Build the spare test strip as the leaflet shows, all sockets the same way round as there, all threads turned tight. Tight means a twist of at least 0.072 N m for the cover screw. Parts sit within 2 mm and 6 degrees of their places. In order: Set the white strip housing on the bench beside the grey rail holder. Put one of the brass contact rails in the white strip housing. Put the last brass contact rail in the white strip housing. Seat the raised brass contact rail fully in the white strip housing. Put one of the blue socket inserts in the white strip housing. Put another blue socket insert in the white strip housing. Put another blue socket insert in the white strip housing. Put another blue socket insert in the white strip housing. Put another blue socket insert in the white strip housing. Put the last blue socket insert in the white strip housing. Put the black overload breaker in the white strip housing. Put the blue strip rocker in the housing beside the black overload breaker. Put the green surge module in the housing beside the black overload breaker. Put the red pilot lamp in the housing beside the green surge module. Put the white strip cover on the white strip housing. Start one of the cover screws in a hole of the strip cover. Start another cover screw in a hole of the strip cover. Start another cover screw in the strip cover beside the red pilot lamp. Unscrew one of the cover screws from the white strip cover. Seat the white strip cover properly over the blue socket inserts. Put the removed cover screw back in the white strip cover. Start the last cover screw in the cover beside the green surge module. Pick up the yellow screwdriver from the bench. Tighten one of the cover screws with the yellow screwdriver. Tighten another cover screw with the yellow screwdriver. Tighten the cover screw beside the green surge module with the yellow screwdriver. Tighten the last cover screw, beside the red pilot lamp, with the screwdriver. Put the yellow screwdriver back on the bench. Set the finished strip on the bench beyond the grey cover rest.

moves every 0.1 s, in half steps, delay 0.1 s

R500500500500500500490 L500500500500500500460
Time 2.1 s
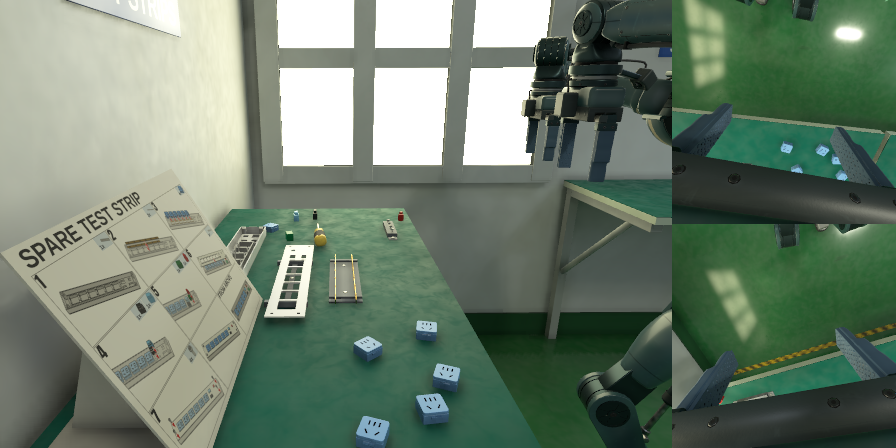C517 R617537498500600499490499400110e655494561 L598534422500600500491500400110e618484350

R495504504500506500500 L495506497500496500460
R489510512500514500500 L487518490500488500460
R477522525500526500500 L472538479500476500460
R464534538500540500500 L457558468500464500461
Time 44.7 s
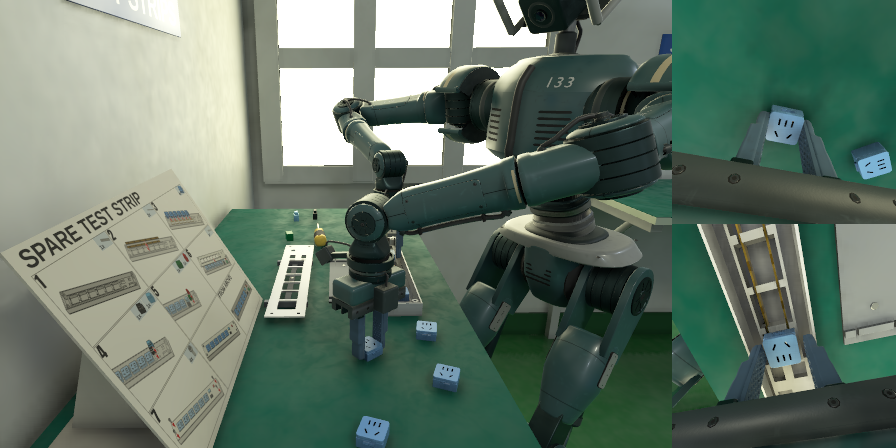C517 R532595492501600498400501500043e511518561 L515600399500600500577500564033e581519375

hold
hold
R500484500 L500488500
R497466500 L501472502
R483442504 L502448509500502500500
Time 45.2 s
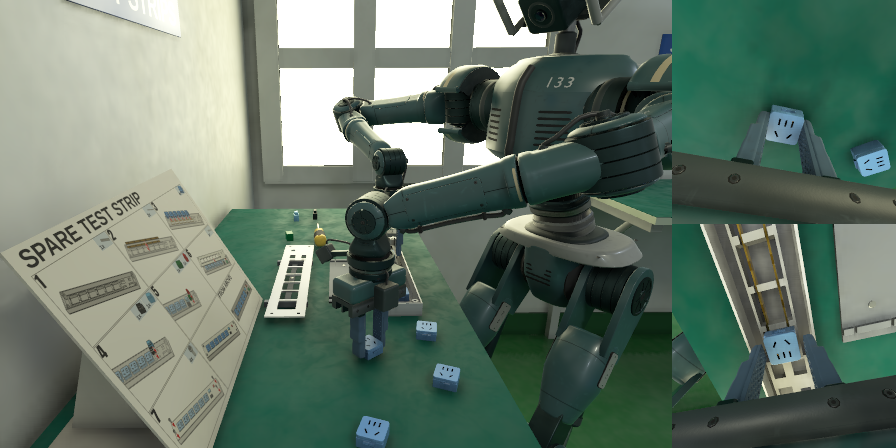C517 R532593492501600498400501500043e511518561 L515598398500600500577500564033e582518375

R462432514 L507436523500506500500
R424450525 L515448558500516500500
R392480534 L523472593499526498500
R375494538500502500500 L526490611499532498500
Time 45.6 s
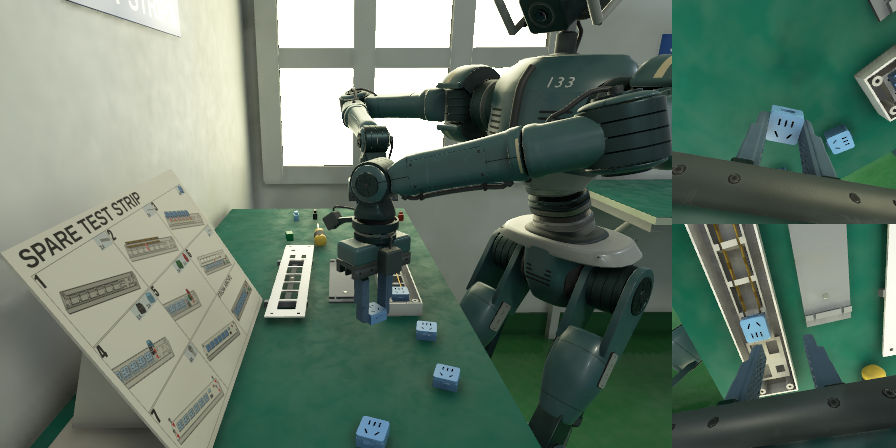C517 R520582496501600498400501500043e515512568 L517587407500600500582500557033e582512374

R376498545500506500500 L526496614502532499500
R390500562501518502500 L529500615502532499500
R414502581503534500500 L530502616500532500500
R461502588503548500500 L528502617500532500500
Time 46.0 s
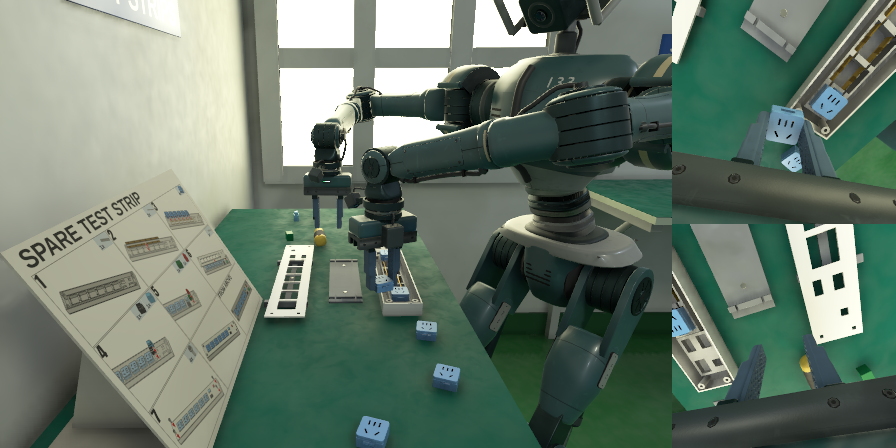C517 R495581508501600499401501510043e520511575 L523586432500600500593500536033e576511381

R506500579501552502500 L527502616502532499500
R525500557501542502500 L527500613502532499500
R523500533501528502500 L528500607500530500500
R513500515502514499500 L522506591501524502500
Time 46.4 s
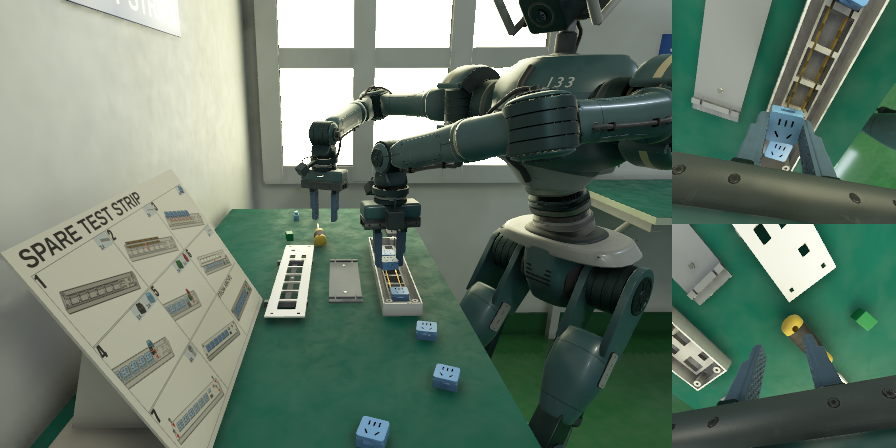C517 R495581523500600499409500542043e530511585 L529586458501600500599499513033e568512394

L517514570501518502500
L508520538500510500500
L503522513500504500500
L500514503
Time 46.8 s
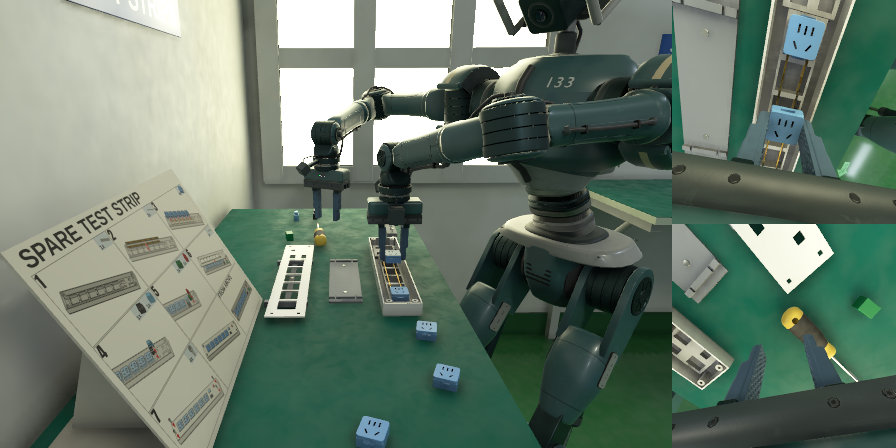C517 R496581524501600500411501546043e532511587 L532590470500600500600500501033e564514405

hold
hold
hold
L500508497
L499518498
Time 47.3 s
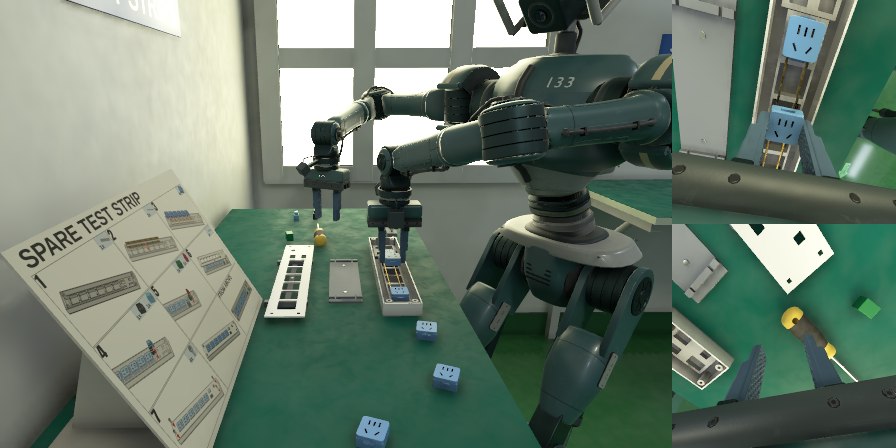C517 R496581524501600500411501545043e532511587 L532591471500600500600500501033e564515405

L499520498
L500516500
L500514500
L500512500
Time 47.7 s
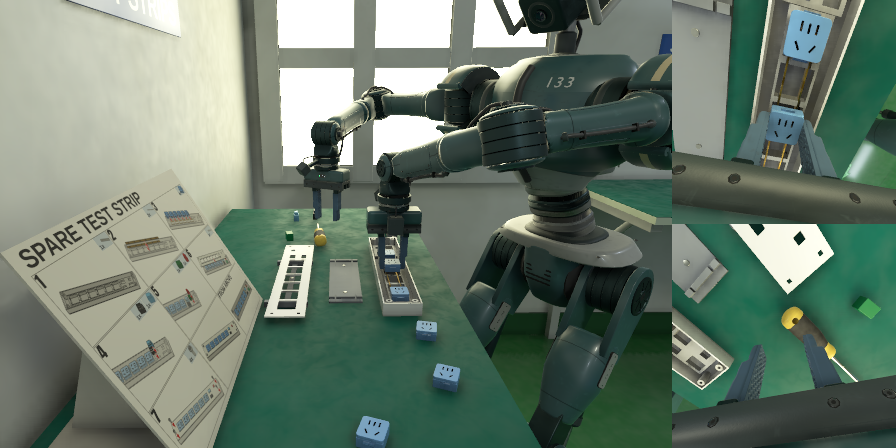C517 R496581524501600500411501545043e532511587 L532594470500600500600500501033e564517406

hold
hold
hold
L498500501
hold
